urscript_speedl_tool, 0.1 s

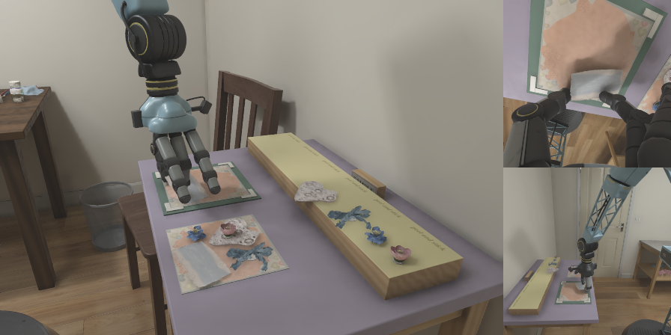R -160 338 680, 5 100 -6, 56 -8 -82, 48, tips 0 -39 176, 30 125 157, 0 32 177, -30 124 157. Base. Camera 373, 0 42 91, 100 -1 0

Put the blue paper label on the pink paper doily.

speedl(in_tool([-0.002, -0.010, 0.002, 0.13, -0.04, 0.00]), a=5)
rq_move(173)
set_thumb([0.000, 0.000, 0.000])
set_index([0.000, 0.000, 0.000])
set_middle([0.000, 0.000, 0.000])
set_ring([0.000, 0.000, 0.000])
set_base([0.000, 0.000, 0.00])
